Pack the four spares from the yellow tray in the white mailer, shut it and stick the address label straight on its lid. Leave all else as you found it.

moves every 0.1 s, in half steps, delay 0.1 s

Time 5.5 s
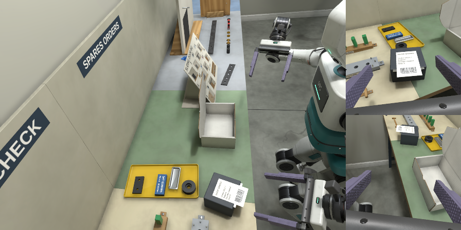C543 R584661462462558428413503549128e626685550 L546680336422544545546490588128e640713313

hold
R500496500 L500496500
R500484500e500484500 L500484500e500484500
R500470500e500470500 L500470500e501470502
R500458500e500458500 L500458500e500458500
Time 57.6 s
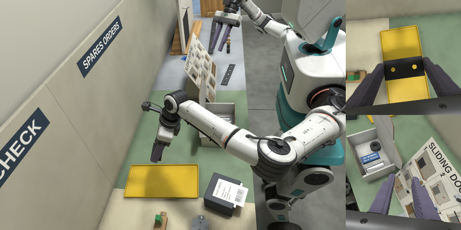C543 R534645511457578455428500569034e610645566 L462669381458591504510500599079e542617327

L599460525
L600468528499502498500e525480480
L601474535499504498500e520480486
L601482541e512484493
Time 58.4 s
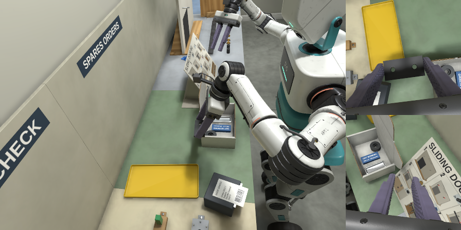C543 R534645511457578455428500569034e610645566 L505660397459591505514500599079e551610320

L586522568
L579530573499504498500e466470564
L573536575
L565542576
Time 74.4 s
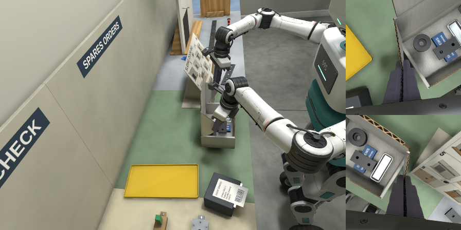C543 R529679479484599498479498598002e595622530 L520685414473595516554502584002e566622333

R508504482498534507500e501490497 L515504518504464505500e491492522
R510506481499534509500 L515506518505464509500e491498522
R510508481499534513500 L515508518506466511500
R513510482497532516500 L515510516508470514500
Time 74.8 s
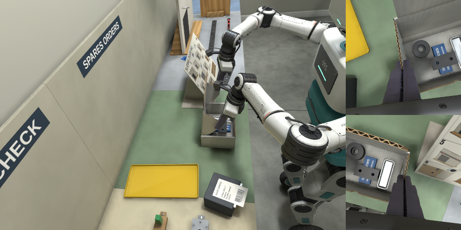C543 R531680475478597503506499600002e596620530 L524686418464593510530501595002e565620338

R513512484499528520500 L514512514506472517500
R515516488500522522500 L513516512508478521500
R515518490500514523500 L513518506508484521500
R514516492503508520500 L511516502505492519500
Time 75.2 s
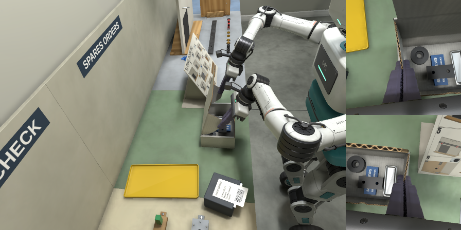C543 R535683472461592508525502597002e597621532 L527690421447584508511498599002e563622342

R513514495502504516500 L511514500504498516500
R512514498504500516500 L508514499501500515500
R510516498504500516500 L507514497502500516500
R510514498504500516500 L506514498502500516500e497510503
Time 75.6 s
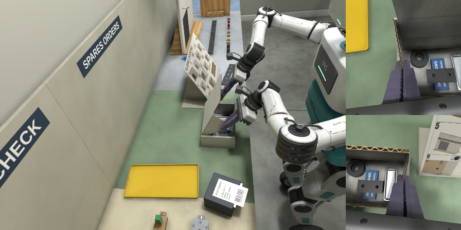C543 R537686471451586510526503597002e598622534 L528693421437577509510497599002e562624342

R510514498504500516500 L506514500504500516500e497508508
R510514498504500516500 L506514498503500514500e497512510
R508514499503500514500 L504514500503500514500
R506512498502500512500 L504512500502500512500
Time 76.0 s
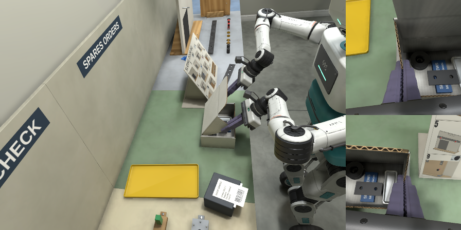C543 R539689471440579512525504597002e598624535 L529696421428569511511495599002e562627343

R504508499501500508512 L504508500501500508500
R504504499501500504500 L503504501501500504500
R502502499
R500500500500500500500
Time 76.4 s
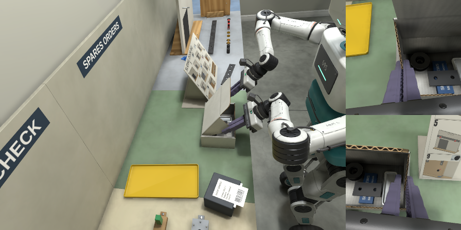C543 R540690471436575513525504597014e598626534 L530697421424564512511495599002e561630345

R500500500
R506492500500498496500
R515484499501494491500
R524472502501490487500e515470511
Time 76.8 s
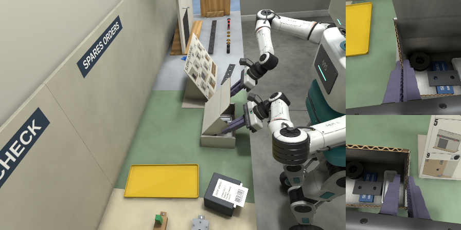C543 R541689471437577513524504597014e598626535 L530697421425565512511495599002e561630344

R531466510502486478500
R530468523502484471500
R525476533499482468500
R515478535496480472500
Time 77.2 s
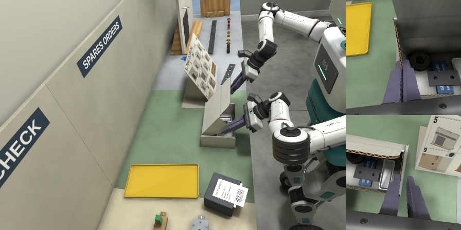C543 R547683474450586508513499599014e603619539 L530697421425565512511495599002e561630345

R504476533497478475500
R488470524498474484500
R474466516498470490500
R463464510500466496500
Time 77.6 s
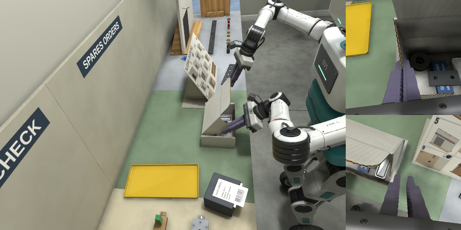C543 R546677480464593498495501600014e610618545 L530697421424564512511495599002e561630344

R453460505500464500500
R449458502501462502500
R449458502500462504500
R449456502500462504500 L500500500500500500500
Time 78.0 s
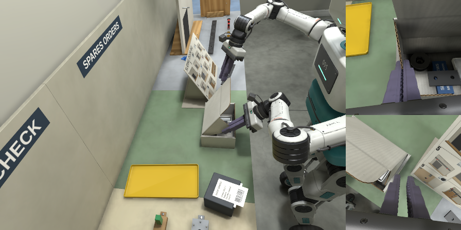C543 R536668481467594488468501595014e610617544 L530697421424564512511495599002e561630345

R449458502500462504500
R449458500500462504500
R452460497499462503540
R461468487501462502540
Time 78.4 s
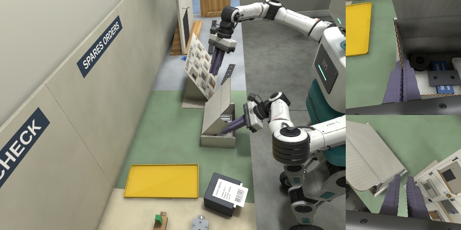C543 R524657481470593476440501580014e603616538 L530697421424565512511495599002e561630345

R471480475504462499540
R484492459505464496540
R497500446506464493540
R503506441508464493526
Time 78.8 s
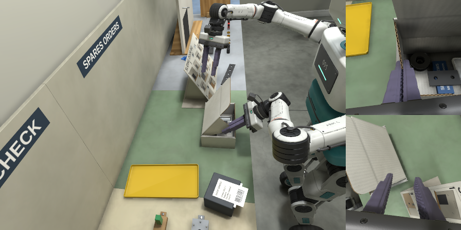C543 R520655474479594472422501563054e597615531 L530697421425565512511495599002e561630345

R506508438507464491500
R506510436507466491500
R504510437507466491500
R505508440507466491500
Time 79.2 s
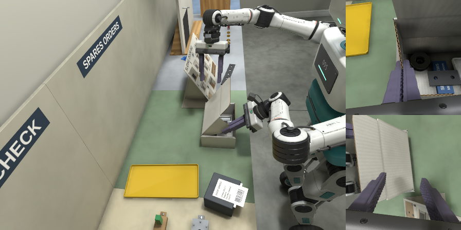C543 R522657461493596474408504540070e589614517 L530697421425565512511495599002e561630345

R505508445507468491500
R503506458504476494500
R503504473503486497500
R501502491502494499500
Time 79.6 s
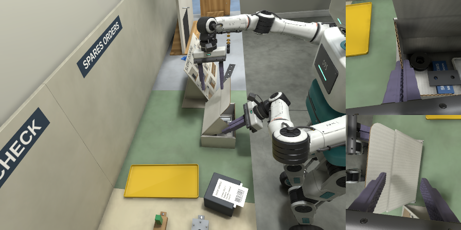C543 R523658449505597478402509519070e583613499 L530697421425565512511495599002e561630345

R499500498
hold
R500500500
hold
hold
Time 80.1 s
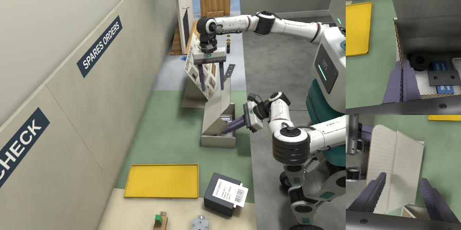C543 R523658449505597478402509518070e583613498 L530697421425565512511495599002e561630344

hold
R498500501
L498502501
R498500501
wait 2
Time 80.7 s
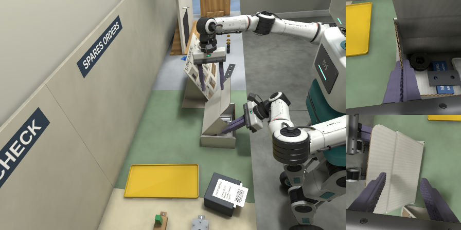C543 R523658449505597478402509518070e583613498 L530697421425565512511495599002e561630344

hold
R504504499
R510508498
R520514497
R528520496
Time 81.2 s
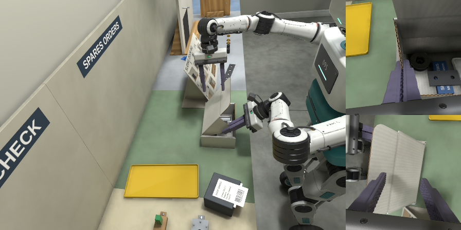C543 R524659449505597478402509518070e584613499 L530697421424565512511495599002e561630345

R532526494
R532530494
R530534495500500500500
R526538496501498502500e509512531
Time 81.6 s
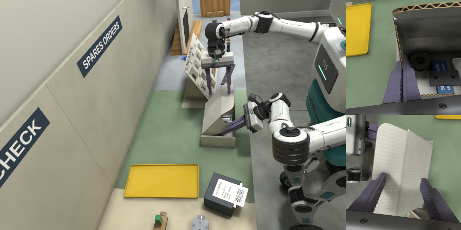C543 R531665448504597478402508519069e585616508 L530697421424564512511495599002e561630345

R520542497502498506500
R515544499504498509500
R506542500503500514500
R500538500504500516500
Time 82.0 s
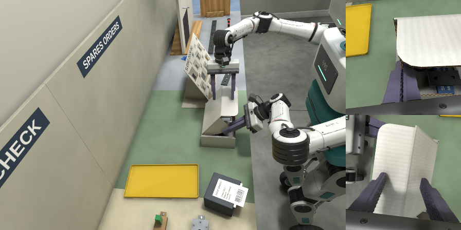C543 R534672447498598479402502518069e587619514 L530698421424563512511495599002e561631345

R498528501503498514500
R496520501502500510500
hold
R498506501501500502500 L497500499499500498513
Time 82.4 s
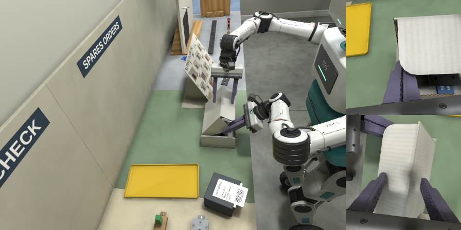C543 R534677447489597481402493519070e588620518 L530697421424564512511495599002e561630344

hold
hold
hold
R496504501 L503502501
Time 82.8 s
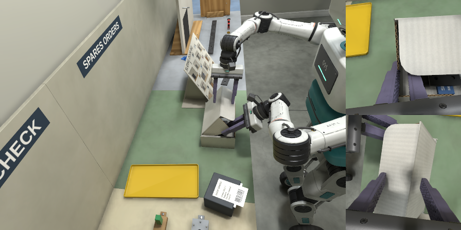C543 R534677447489597481402492518070e588620518 L530697421425564512511495599015e561630344

L508500499498500501500
L518498497496502501500
L531496492496506501500
L541494484496510500500
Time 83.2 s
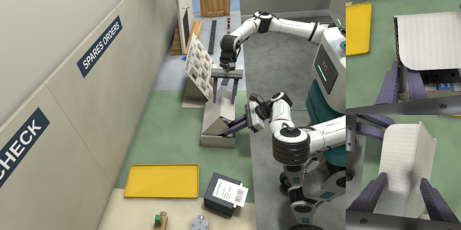C543 R534677447489597481402493518070e588620518 L532697420424564512512496599015e561630344

L538490471493508494500
L524488457492506486494
L495488448495506476500e539462417
L468490450499506470500e551464408
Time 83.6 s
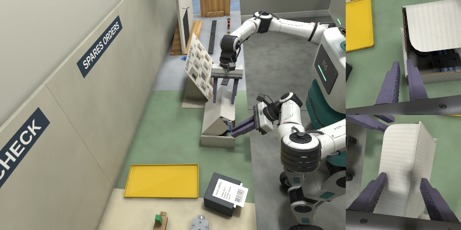C543 R534677447489597480402493518070e588621518 L539695413430570513518500598015e564627337

L443490473506508470500e546480425
L423490499513510472500e532490454
L410490517516512475500e514496480
L407490525519512476500e499498503
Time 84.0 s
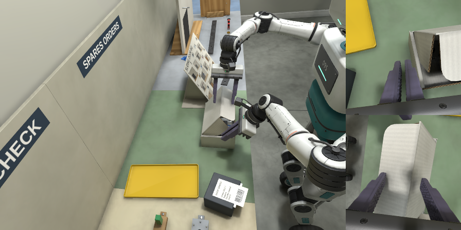C543 R534677447489597481402493518070e588621518 L525692409448582522523489597008e573622322

L405492525519514476500
L406492529519514476500
L417500536519514476500
L433508544519514476500
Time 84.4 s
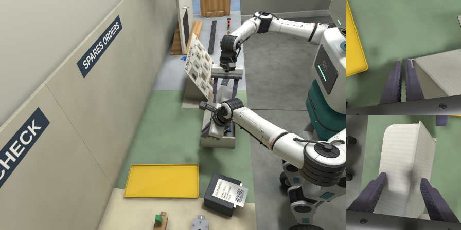C543 R534677447489598481402493518070e588621518 L505690414466586538529471591008e570623325

L457520555519514476500
L480532565519514476500
L499542577519514476500
L514548587521514475500
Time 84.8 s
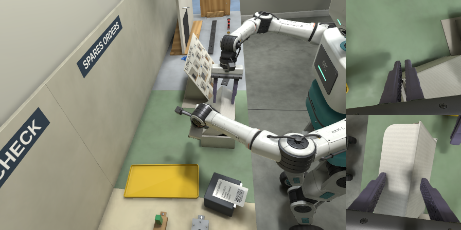C543 R534677447489598481402493518070e588621518 L497695427488584553531452582008e563632340

L521552588521514475500
L520550582517512477500
L522542564513510482500
L522532547508506488500
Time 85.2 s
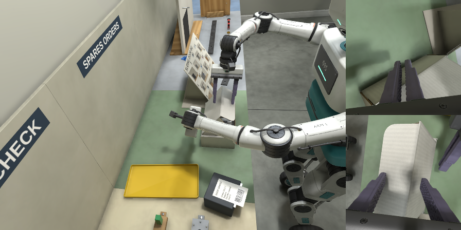C543 R534677447489598481402493518070e588621518 L501705445509576565528436571008e559644360

L521522526504502494500
L520516514
L514510503
L509506501
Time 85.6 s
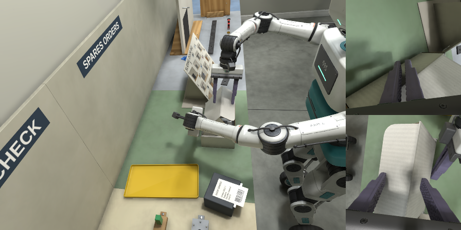C543 R534677447489598481402493518070e588621518 L506710451513573567527432569008e560648366

L504504500
L501502502
hold
hold
R498506501501500502500
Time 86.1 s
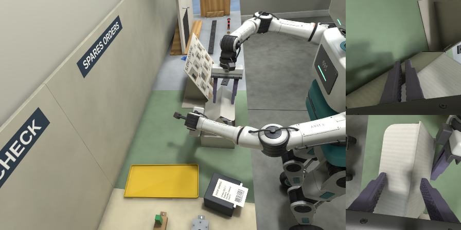C543 R534677447489597481402493518070e588621518 L507710451513573567527433569008e560649365

R498514501501500504500
R501524502502500506500
R503530501502500506500
R503536501501500508500
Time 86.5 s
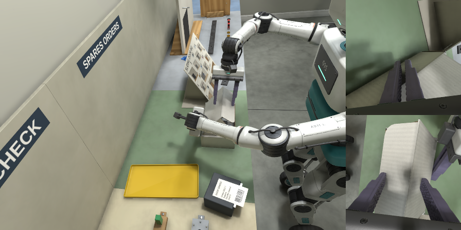C543 R535680447487597481402490518070e589621519 L507710451513573567527433569008e560649365

R503538501502500510500
R500538500502500512500
R500538500504500511500
R498536501504500511500
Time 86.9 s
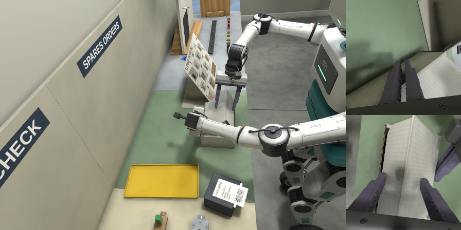C543 R536688447480596482403483518070e590624522 L507710451513573567527433569008e560649365

R498530501502500512500
R501526502502500510500
R503526501501500508500
R504528500502500506500
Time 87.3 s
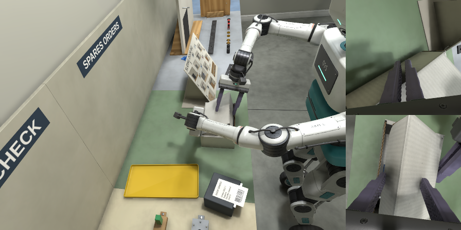C543 R536693447472595484405475518071e590626524 L507710451513573567527433569008e560649365

R506528500501500502524
R506524500
R506520500
R506518500
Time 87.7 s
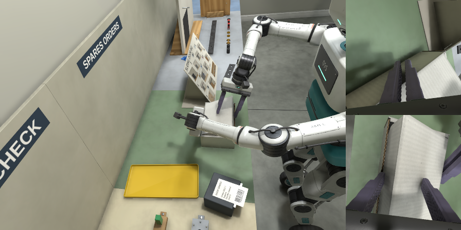C543 R538697446470594484405473518085e591628525 L507710451513573567527433569008e560649365

R508512499
R515516499
R518522497
R518526497e500504500
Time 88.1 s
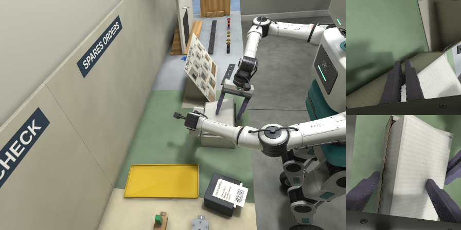C543 R540700446469594484406472518095e591630525 L506710451513573567527433569008e560649365

R516528498
R510528498 L496490500
R506528500 L492480495
R504522500 L491464482
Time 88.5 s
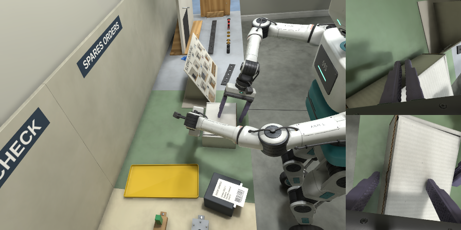C543 R541705446469594484406472518095e591631525 L506709451513573567527433569008e560648365

R502514499 L494452462501502502500
R502510499 L503448439497508508500
R502508499 L510454426491514516522
R503500501500500496500 L515466426489520521500
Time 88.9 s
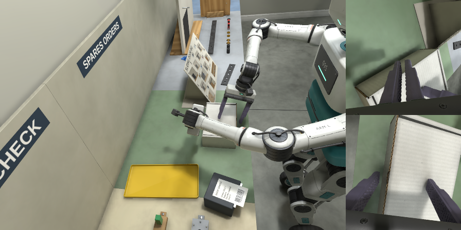C543 R541706446469594484406472518095e591632525 L506699441512575565533435569008e559643357

R503486501 L515476432488522524500
R498460505 L517482438488524526500
R491432510497500497500 L517482438488524526500
R484416519489498493500 L518484435486524525500e518470446
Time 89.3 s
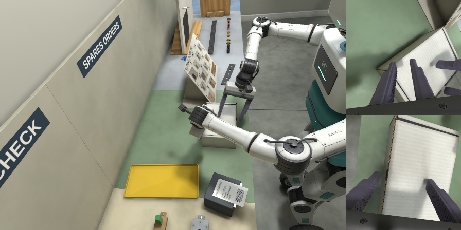C543 R541700447471594484405473518095e591630525 L509693426506582556555450567030e562637342

R475410531481498488460e513486517 L519486437486522525500e523470447
R465410543475498486460e525488533 L520488439488522526500
R460418552474496486460e524488529 L519490437488524524500
R455426556475496486500 L519490437486524525500
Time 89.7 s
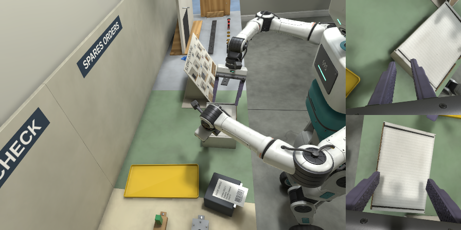C543 R535681454479593470403485519095e596626531 L514690412498588548574469560030e568631329

R454438558476498488500 L519492437486522525500
R458452552479498489460 L521492437488522524500
R465464543484498491472 L521494437488524524500
R475478529492500495500 L522494438488524526500
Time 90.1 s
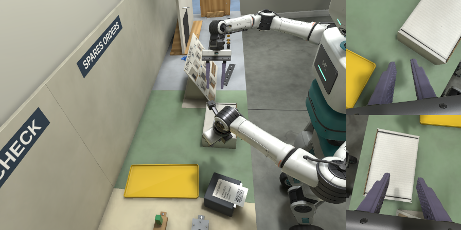C543 R525667467490587452402499518049e597625533 L519688397487591539589493546030e578629315

R484488519497500499500 L522496438488522526500
R492494507500500500500 L522496438486522525500
R498498501500500500500 L522498438486524525500
L522500440488524524500
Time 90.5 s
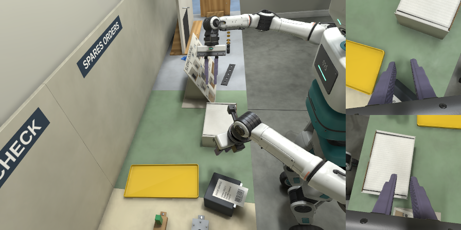C543 R523666469491587451402500518027e596625531 L523687385476591534594513532030e586629307

L524502440488522524500
L524502440488522524500
L524504440488522526500
L523506442488522526500
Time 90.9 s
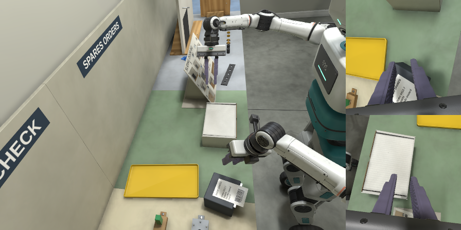C543 R523666469491587451402500518027e596625531 L529688370462588530593536511030e605632295

L525508441486522525500
L525512441486522525500
L526514443488522524500
L524518446488524526500e594508488
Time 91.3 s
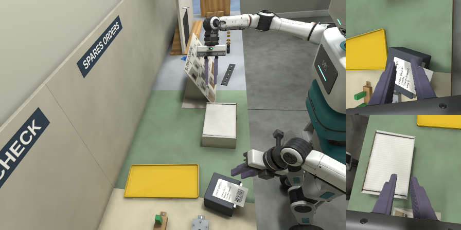C543 R523666469491587451402500518027e596625531 L534690359452583529586551494030e620633290

Re500500500 L523522448488524526500e593510493
R500500500 L524528450488522524500e587506499
L522534455488520524500e576498503
L520546463490516519500e556496507
